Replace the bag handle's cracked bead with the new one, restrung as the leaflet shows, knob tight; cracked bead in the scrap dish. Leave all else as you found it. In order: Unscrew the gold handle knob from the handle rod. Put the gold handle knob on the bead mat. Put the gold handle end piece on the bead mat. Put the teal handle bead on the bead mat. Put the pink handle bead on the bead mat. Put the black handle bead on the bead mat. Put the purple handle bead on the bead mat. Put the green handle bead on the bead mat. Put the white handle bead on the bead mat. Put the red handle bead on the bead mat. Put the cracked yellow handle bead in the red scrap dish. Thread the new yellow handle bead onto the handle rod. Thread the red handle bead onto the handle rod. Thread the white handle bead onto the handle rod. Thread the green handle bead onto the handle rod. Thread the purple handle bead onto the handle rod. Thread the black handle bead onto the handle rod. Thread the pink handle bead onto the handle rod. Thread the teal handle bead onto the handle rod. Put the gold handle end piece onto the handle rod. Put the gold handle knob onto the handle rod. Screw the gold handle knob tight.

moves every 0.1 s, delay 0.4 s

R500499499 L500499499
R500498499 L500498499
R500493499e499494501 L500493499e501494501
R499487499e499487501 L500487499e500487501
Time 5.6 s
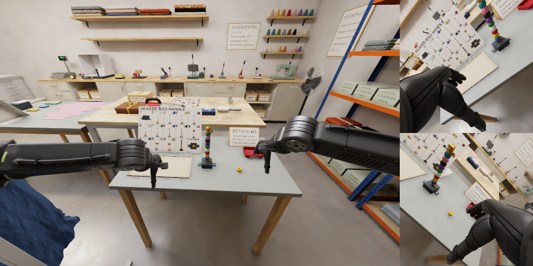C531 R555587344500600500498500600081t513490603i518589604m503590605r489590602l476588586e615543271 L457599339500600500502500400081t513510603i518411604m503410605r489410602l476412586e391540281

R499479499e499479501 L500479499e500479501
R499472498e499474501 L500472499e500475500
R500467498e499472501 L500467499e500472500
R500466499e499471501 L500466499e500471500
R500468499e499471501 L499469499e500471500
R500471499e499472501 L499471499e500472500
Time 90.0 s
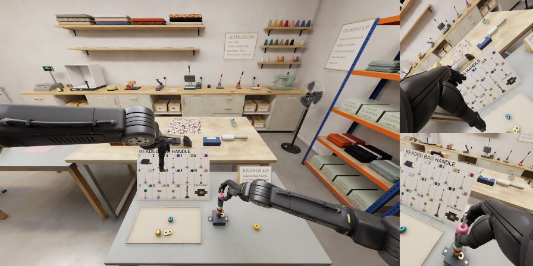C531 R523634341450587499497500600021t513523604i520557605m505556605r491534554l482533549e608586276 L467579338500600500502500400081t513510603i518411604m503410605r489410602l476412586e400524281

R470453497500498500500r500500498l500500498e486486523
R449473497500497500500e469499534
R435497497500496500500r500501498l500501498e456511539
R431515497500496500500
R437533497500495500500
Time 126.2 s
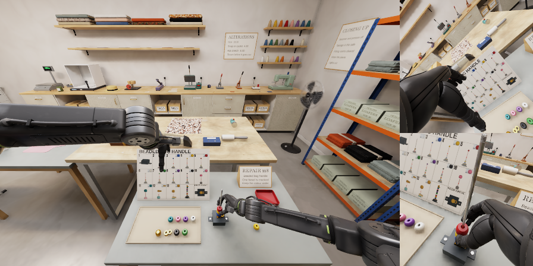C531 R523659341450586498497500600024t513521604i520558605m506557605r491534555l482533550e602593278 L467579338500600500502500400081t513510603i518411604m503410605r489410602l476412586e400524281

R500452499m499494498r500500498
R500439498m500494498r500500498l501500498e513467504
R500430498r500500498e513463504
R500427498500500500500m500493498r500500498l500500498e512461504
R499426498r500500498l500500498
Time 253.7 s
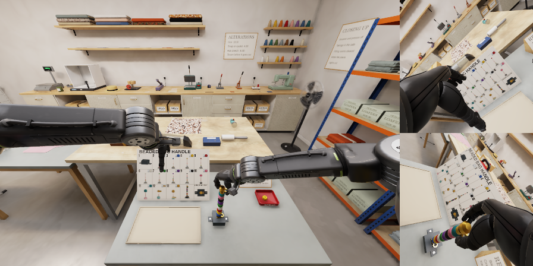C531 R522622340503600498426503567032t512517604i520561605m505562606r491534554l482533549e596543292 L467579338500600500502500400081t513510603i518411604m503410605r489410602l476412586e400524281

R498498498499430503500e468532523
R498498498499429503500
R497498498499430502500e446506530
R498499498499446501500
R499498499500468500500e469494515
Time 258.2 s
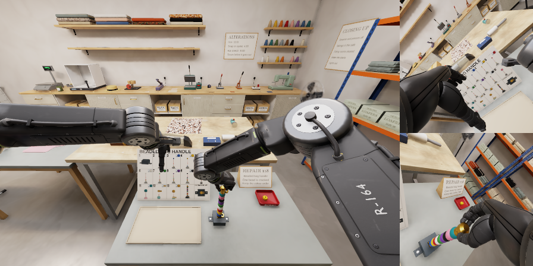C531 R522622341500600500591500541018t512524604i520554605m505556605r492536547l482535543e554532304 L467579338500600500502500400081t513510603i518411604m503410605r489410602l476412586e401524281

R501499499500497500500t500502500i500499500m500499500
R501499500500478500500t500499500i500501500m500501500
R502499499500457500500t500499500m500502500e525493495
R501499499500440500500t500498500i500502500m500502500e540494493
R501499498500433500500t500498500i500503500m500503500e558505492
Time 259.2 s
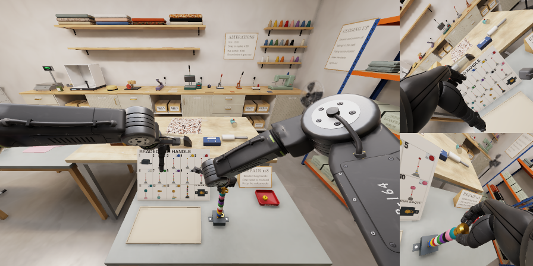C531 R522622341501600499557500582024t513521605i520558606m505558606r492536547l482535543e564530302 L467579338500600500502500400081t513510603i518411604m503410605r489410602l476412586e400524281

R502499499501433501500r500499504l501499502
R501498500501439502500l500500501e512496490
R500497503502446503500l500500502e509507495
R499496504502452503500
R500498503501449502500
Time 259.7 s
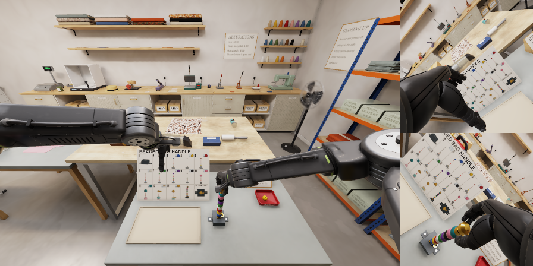C531 R522622340502600498463503593032t513517605i520561606m505562606r492534553l482533548e592544294 L467579338500600500502500400081t513510603i518411604m503410605r489410602l476412586e400524281

R500498500500441502500
R500498498499434502500
R499498498499430503500e470533522
R498498498499428503500
R497499498499429502500e446507530
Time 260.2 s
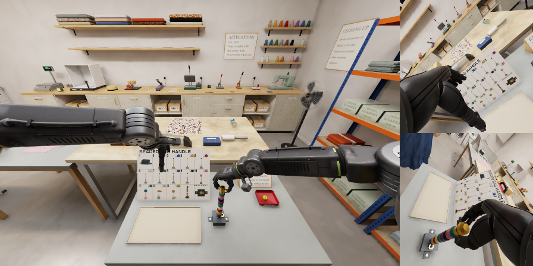C531 R522622341503600500409503541032t513517605i520561606m505562606r492534555l482533550e598548292 L467579338500600500502500400081t513510603i518411604m503410605r489410602l476412586e400524281

R498498498499444501500
R498498498499466500500e467494516
hold
R501499499
hold
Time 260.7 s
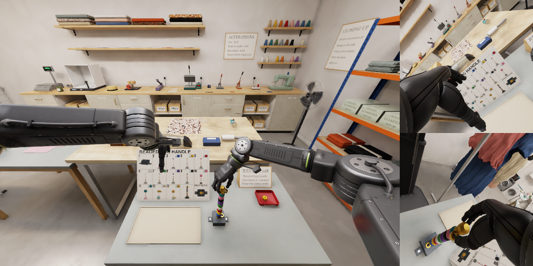C531 R522622341500600500418500442032t513517605i520561606m505562606r492534555l482533550e583561302 L467579338500600500502500400081t513510603i518411604m503410605r489410602l476412586e400524281

hold
hold
hold
Rt500502500i500498500m500498500
R500500498501501500500t500506500i500494500m500494500e499497500 Le500501501
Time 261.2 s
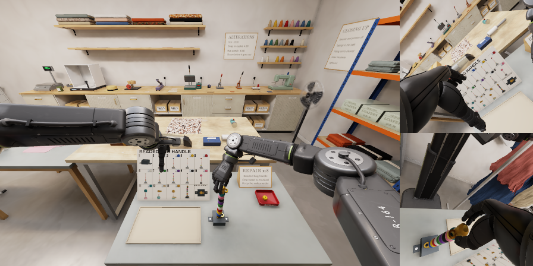C531 R522621341500600500432500427032t513517605i520561606m505562606r492534555l482533550e579559304 L467579338500600500502500400081t513510603i518411604m503410605r489410602l476412586e400524281

Re499496500
Rt500505500i500494500m500494500
Rt500505500i500495500m500495500
R500499499500504500500t500504499i500498499m500498499
R500499499500521500500t500510497i499496499m500496498r500500498l500500498
R500499499500542500500t501516495i499494498m500494497e531493485
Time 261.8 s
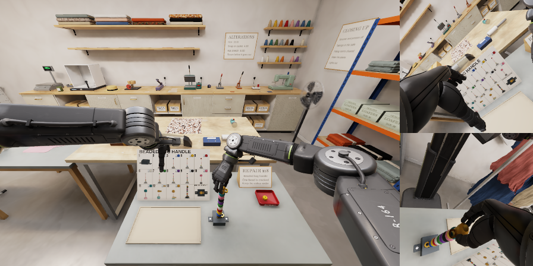C531 R522622341501600500431500427023t513521605i520557606m505557606r492534555l482533550e579558303 L467579338500600500502500400081t513510603i518411604m503410605r489410602l476412586e400524281

R501499499500558501500m500493497r500500497l501500498
R501499498500567501500t503515496i499492498m500491497l501500498e541479475
R501499498501570501500r500500498
R500499498501569501500r500500498l500500498
R499499498501557502500
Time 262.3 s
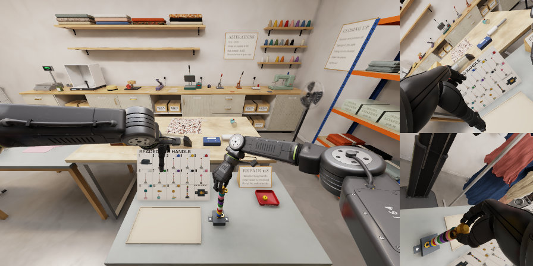C531 R522622341501600500419501441019t512524604i520554606m505555606r492534554l482533549e584557301 L467579338500600500502500400081t513510603i518411604m503410605r489410602l476412586e400524281

R498499498501543503500r500500498l500500498
R499499498500532502500e475452500
R500499498500527501500t503516495r500501498l500501498e474460501
R501499497500525501500e485477500
R499500496499531500500e510513499
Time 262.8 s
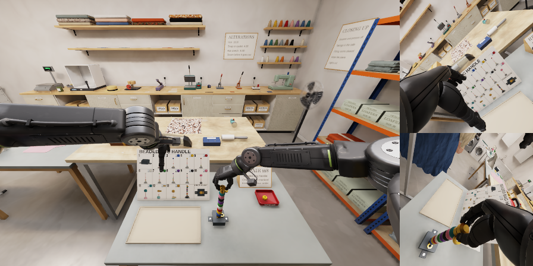C531 R522622342503600500404502529018t512523605i520554605m506555605r492534551l482533546e594544294 L467579338500600500502500400081t513510603i518411604m503410605r489410602l476412586e400524281

R499500497500544500500e529549499
R501499501501559500500r499501499l500501499
R503498504503569501500
R502499504503572501500e478524520
R499499502503572500500e456503526
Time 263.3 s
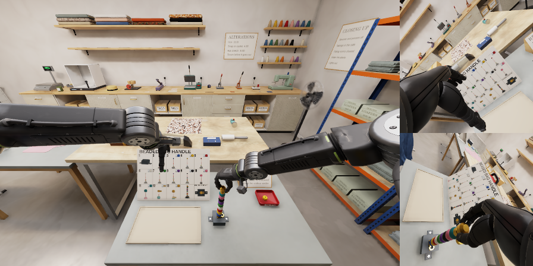C531 R522622340501600498427502568018t513524604i520554606m506555605r492534548l482534544e592536293 L467579338500600500502500400081t513510603i518411604m503410605r489410602l476412586e400524281

R499499499502572499500e436481527
R499499498501572499500e422466523
R501499498501572498500e415461516
R501499499500572498500e417468509
R501499499500562498500e430478504
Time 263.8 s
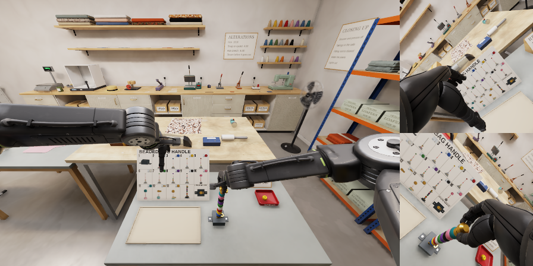C531 R522622341499600498501502600018t513523604i520554606m506554605r491535547l482535543e588546298 L467579338500600500502500400081t513510603i518411604m503410605r489410602l476412586e400524281

R500499499500541498500
R500499498500521499500
hold
R501499498
hold
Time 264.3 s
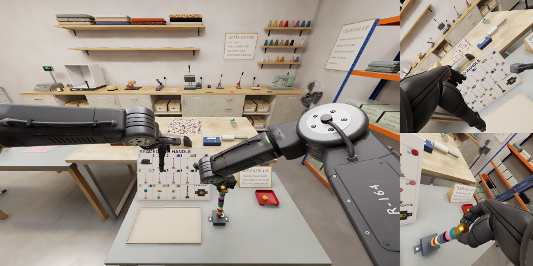C531 R522622341499600500587501550018t513524604i520554606m506555606r491535547l482535543e556532304 L467579338500600500502500400081t513510603i518411604m503410605r489410602l476412586e401524281

hold
Rt503513497i499494498m499493498r500501499
R501498499500496500500t501505499i500498499m500497499r500501500
R501498499500478500500t500499500i500501500m500501500r500499500
R501499499500457500500i500501500r500499500
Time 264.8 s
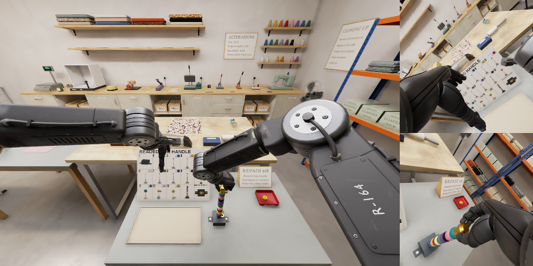C531 R522622341500600500592500540018t513524604i520554606m506555606r491535547l482535543e553532304 L467579338500600500502500400081t513510603i518411604m503410605r489410602l476412586e400524281

R501499498500441500500t499499500i500502500m500502500e539493492
R501500497500433500500t499498500i500502500m500502500e559504491
R500500497500430501500t499495500i500506500m500505500r500500501l500500501e576523489
R500500498500429501500t500495500m500505500l500499503e585539485
R501499499501429501500t500497500r500499505e586549478
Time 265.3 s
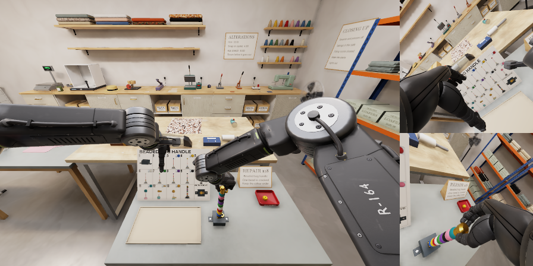C531 R522622341500600500578500563022t514522605i521556606m505556606r491535547l482535543e559530302 L467579338500600500502500400081t513510603i518411604m503410605r489410602l476412586e400524281

R503498499501429501500i499501500r500499504l501499504e572541474
R503499499501431501500m500500499l500500503e553527475
R502499499501433501500r500500502
R501499500501439502500l500500501e512494490
R500497502502447503500r500500502l500500501e509507495
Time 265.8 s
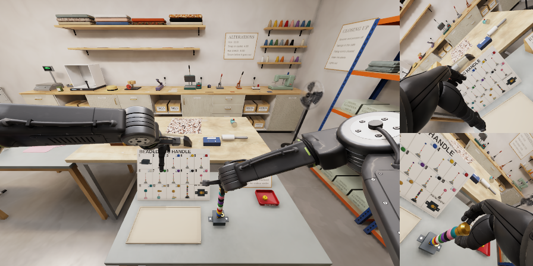C531 R521622341501600498501502600032t513517605i521561606m505562606r492534549l482534545e583538299 L467579338500600500502500400081t513510603i518411604m503410605r489410602l476412586e400524281

R500496504502452503500
R500498503501449502500r500500502
R500498500500441502500
R499499498499434502500l501499501
R499498498499430503500e470534522
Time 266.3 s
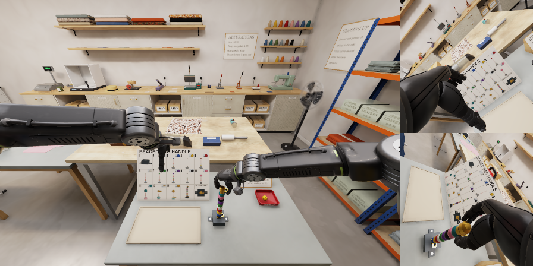C531 R522622340503600499422503563032t513517605i520562606m505562605r492534553l482534548e596543292 L467579338500600500502500400081t513510603i518411604m503410605r489410602l476412586e400524281

R498498498499428503500
R498498498499429502500e446507530 Le501501501
R498498498499444501500e452497524
R499498498500466500500
hold
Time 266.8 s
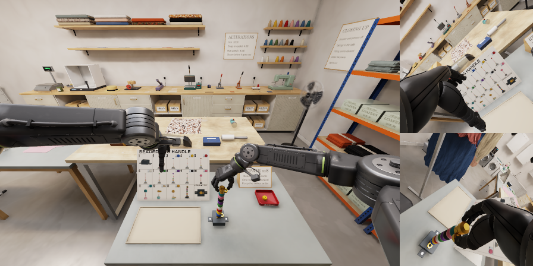C531 R522622341502600500401502488032t513517605i520562606m505562605r492534555l482533550e594559296 L467579338500600500502500400081t513510603i518411604m503410605r489410602l476412586e400524281

R501499499
hold
hold
R500500499t500505500i500495500m500496500
R500500499500501500500t500506500i500494500m500491500e497496501 Le500501501
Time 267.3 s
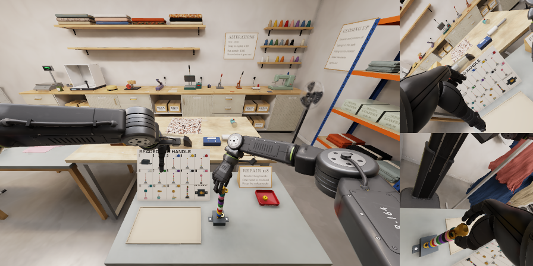C531 R522622341499600500431500427032t513517605i520562606m505562605r492534555l482533550e580560303 L467579338500600500502500400081t513510603i518411604m503410605r489410602l476412586e400524281

Ri500494500m500495500
R500499499500501500500t500505500i500494500m500495500
Rt500503499i500498499m500499499
R500499499500504500500t500508498i500496499m500496499r500500499l500500499
R500500499500521500500t501514496i499494498m499494498r500500497l500500498
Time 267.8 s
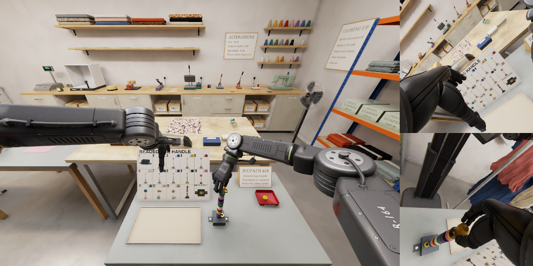C531 R522622341500600500432500427023t513521605i520557606m506556605r492534555l482533550e579559303 L467579338500600500502500400081t513510603i518411604m503410605r489410602l476412586e400524281

R500500499500541500500t501515496i499493498m499493498e531494485
R501499498500558500500t502515496i499492498m500492497l501500498
R502499498500567500500m500492497r500500498l501501498e541478475
R501499498501570501500i499493498r500500498
R500499498501569501500r500500498l500500498
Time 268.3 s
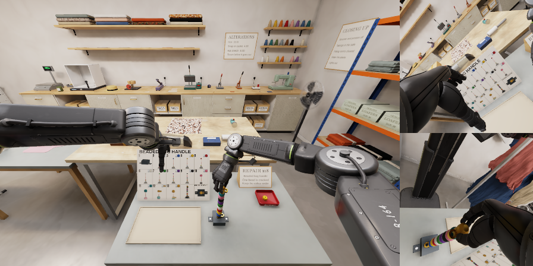C531 R522622341500600500423500436019t512523604i520554605m505555605r492534553l482533548e583558302 L467579338500600500502500400081t513510603i518411604m503410605r489410602l476412586e400524281

R499499498501557502500
R498499497500543503500t503516495r500500498l500500498
R499499498500532502500e474452501
R500499498500527501500e473459502
R501499497500525500500r500501499l500501499e483476501
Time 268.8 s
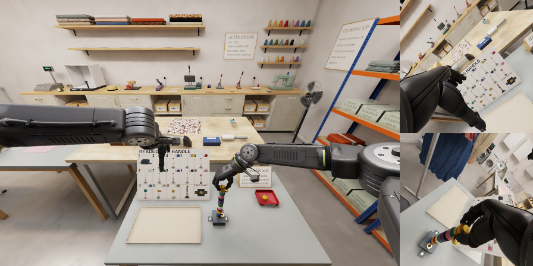C531 R522622342503600500402503521018t512523604i520553605m505554605r492534551l482534546e594544294 L467578338500600500502500400081t513510603i518411604m503410605r489410602l476412586e400524281

R499501495499531500500e510512499
R499501497500544500500e528547499
R501499501502559500500
R503498505503569500500r500501499l500501499
R502498505503572501500
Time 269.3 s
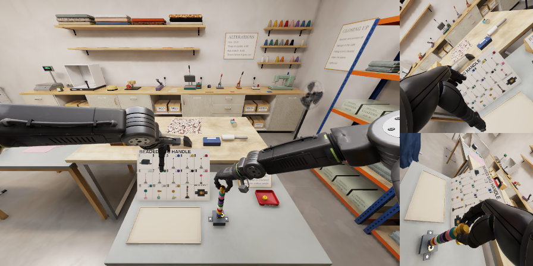C531 R522622341501600499421501561018t513523604i520553605m505554605r492534549l482534544e589532293 L467579338500600500502500400081t513510603i518411604m503410605r489410602l476412586e400524281

R500499502503572500500e460508525
R499499499502572500500e442487526
R499499498501572499500e425470524
R500499498501572498500e418462517
R501499498500572498500e414464510
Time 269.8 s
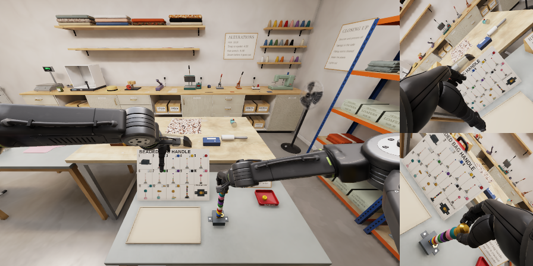C531 R522622341500600498481502598018t513523604i520553605m505554605r492535548l482535543e591546296 L467579339500600500502500400081t513510603i518411604m503410605r489410602l476412586e400524281

R501499498500562498500e426473503
R500498499500541498500
R500499499500521499500
hold
hold
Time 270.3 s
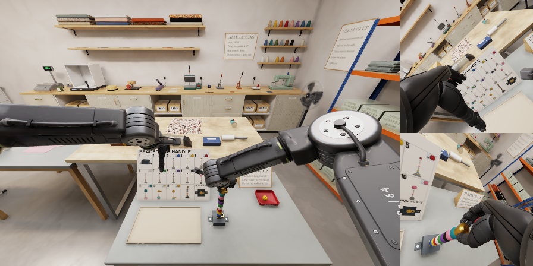C531 R522622341499600499572501570018t513523604i520553605m505554605r492535547l482536543e565536304 L467579338500600500502500400081t513510603i518411604m503410605r489410602l476412586e400524281

R501499498
hold
Rt502512497i499494498m500494498r499501499
Rt501505499i499498499m500498499r500501500
R501498499500498500500t500499500i500501500m500501500r500499500
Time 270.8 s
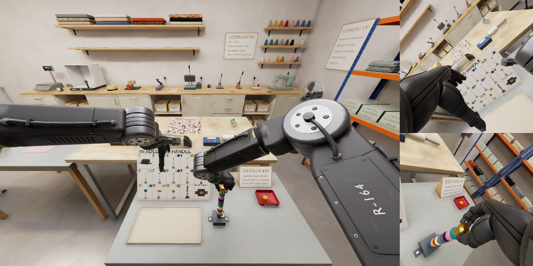C531 R522622341500600500592500540018t513523604i520553605m505554605r492535547l482536543e553532304 L467579338500600500502500400081t513510603i518411604m503410605r489410602l476412586e400524281

R501498499500481500500t500499500i500501500m500501500r500499500
R501499498500459500500t500498500i500502500m500501500
R501500498500442500500t500498500i500502500m500502500e538492493
R501500497500433500500t500495500i500506500m500505500r500500501l500500501e556503492
R500500497500430501500t500496500r500500503l500499503e574521490
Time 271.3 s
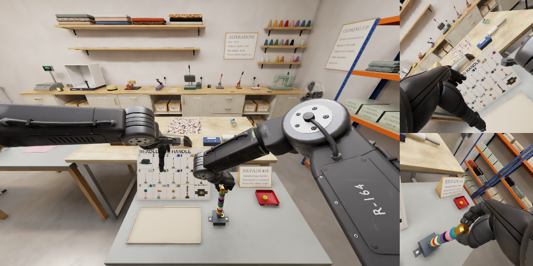C531 R522622341500600500591500541021t513522604i520555605m505556605r492535547l482536543e553532304 L467579338500600500502500400081t513510603i518411604m503410605r489410602l476412586e400524281

R500500497500429501500r500499503l501497503e585537485
R501499499501429501500r500499505l500499503e585549479
R503498499501430501500m500501500l501498503e574542474
R503498500501431501500r500500503e555530475
R502499499501433501500r500500502l501499502
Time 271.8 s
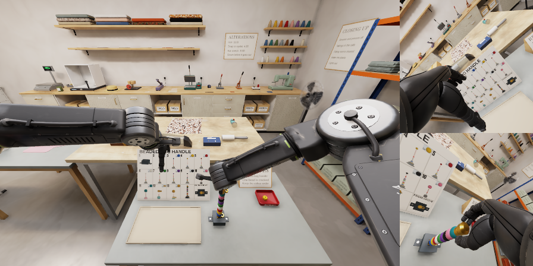C531 R522622341501600498523502597032t513517604i520561605m505561605r492535550l482534545e576534301 L467579338500600500502500400081t513510603i518411604m503410605r489410602l476412586e400524281

R501499500501438502500r500500502
R500497502502446503500l500500501e508504495
R500496504502452503500l500500501
R500498503501450502500
R500499501500442502500
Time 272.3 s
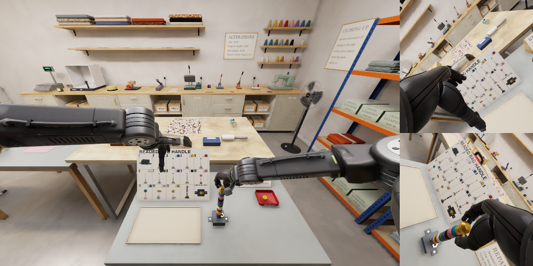C531 R522623340503600498440504580033t513517604i520562605m505562605r492534554l483532548e595544293 L467579338500600500502500400081t513510603i518411604m503410605r489410602l476412586e400524281

R500499499499434502500
R499498498499430503500
R498498497499428503500e458523527
R497498497499428502500e447507530
R498498498499442501500e450496526
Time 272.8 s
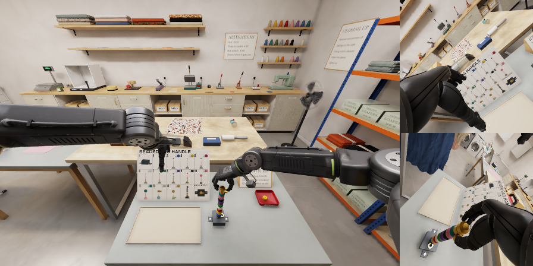C531 R522623341503600500402503518033t513517604i520562605m505562605r492534555l482532549e597552293 L467579338500600500502500400081t513510603i518411604m503410605r489410602l476412586e400524281

R498498499499464500500
R500498499500483500500
hold
hold
hold
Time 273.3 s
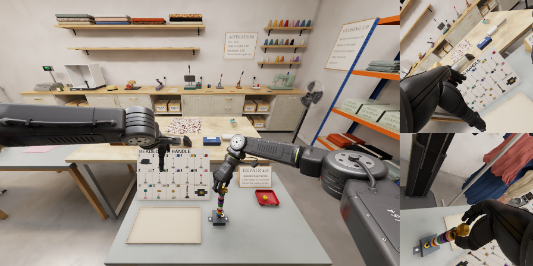C531 R522622341500600500426500433033t513517604i520562605m505562605r492534555l482532549e583560302 L467579338500600500502500400081t513510603i518411604m503410605r489410602l476412586e400524281

hold
hold
Rt500501500i500499500m500499500
R500499499500501499500t500506500i500495500m500494500
R500499499500502499500t500510500m500492500e498497501
